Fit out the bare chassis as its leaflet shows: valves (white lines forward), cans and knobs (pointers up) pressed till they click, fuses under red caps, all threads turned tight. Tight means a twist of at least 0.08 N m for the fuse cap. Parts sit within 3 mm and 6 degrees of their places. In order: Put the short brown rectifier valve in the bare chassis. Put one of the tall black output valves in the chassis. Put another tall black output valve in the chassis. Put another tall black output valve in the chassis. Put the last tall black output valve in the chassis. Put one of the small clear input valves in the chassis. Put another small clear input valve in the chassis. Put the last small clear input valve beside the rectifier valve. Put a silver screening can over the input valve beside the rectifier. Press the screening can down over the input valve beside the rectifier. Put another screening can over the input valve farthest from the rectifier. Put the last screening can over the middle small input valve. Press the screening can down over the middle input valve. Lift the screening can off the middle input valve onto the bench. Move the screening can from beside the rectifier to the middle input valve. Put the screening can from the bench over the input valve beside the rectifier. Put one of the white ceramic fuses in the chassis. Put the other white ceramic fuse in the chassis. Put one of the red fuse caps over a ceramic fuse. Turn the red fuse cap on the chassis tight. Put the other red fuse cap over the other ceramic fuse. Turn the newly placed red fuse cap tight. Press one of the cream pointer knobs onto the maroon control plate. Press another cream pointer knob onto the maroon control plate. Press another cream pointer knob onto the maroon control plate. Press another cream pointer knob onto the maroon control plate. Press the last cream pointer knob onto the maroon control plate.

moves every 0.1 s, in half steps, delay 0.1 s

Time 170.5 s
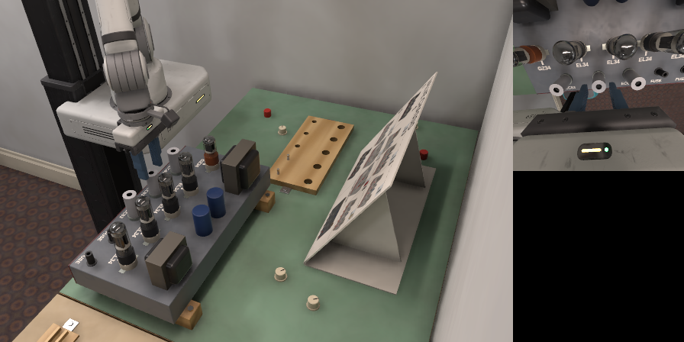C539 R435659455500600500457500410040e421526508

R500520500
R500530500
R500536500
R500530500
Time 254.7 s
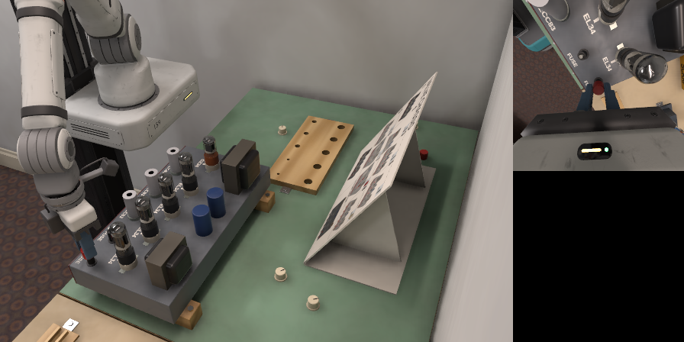C539 R412667407501600500568500427020e407547475

R500500500500534500500
R500500500500566500500
R500500500500596500500
R500500500500610500500
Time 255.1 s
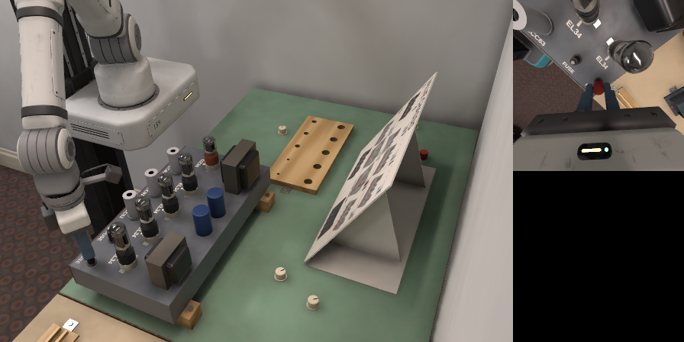C539 R412667407501600500530500405020e407547475

R500500500500612500500
R500500500500612500500
R500500500502614499500
R500500500502614499500
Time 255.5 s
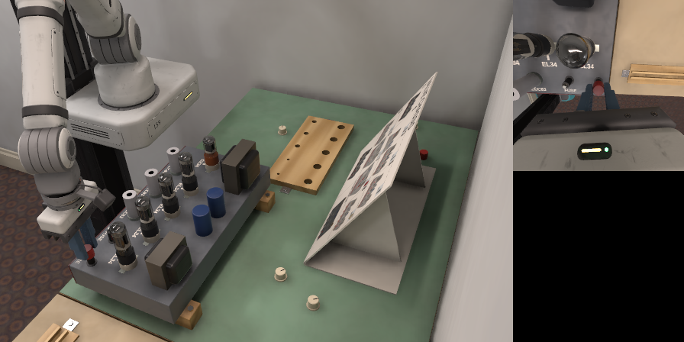C539 R412667407500600500451500413020e407547475

R500500500500614500500
R500500500500612500500
R500500500500612500500
R498500501500612500500
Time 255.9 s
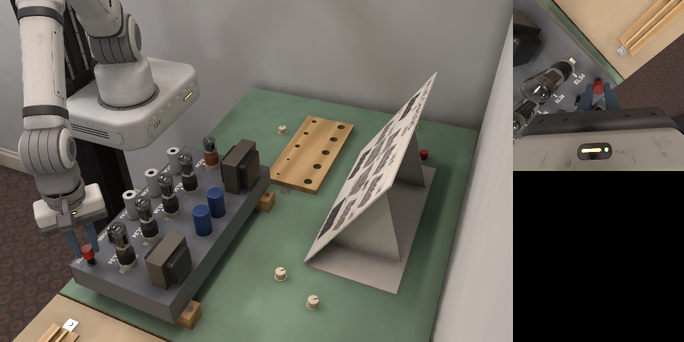C539 R412667407500600500403500476020e408547475

R498500501499614498500
R498500501499614498500
R500500500500612500500
R500500500502612499500
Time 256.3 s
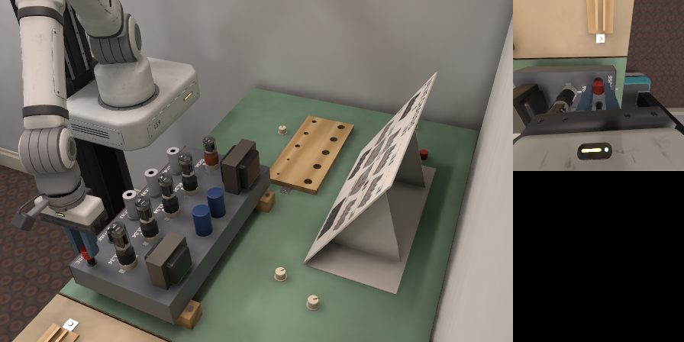C539 R412667407499600500416500555020e408547475

R500500500499614498500
R500500500500614500500
R500500500500612500500
R498498501499612498500
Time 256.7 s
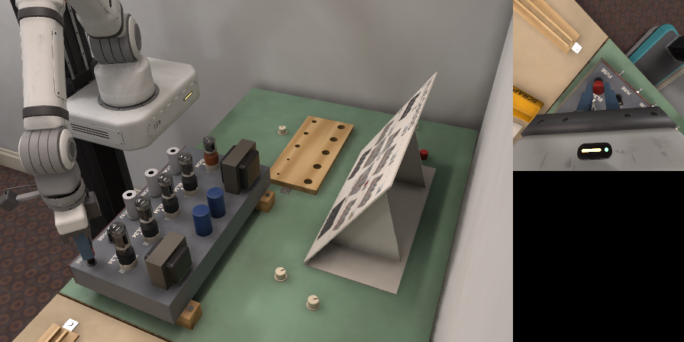C539 R412667407500600501483499598020e408547475

R498498501500612500500
R500498500500614500500
R500498500500614500500
R500498500500612500500
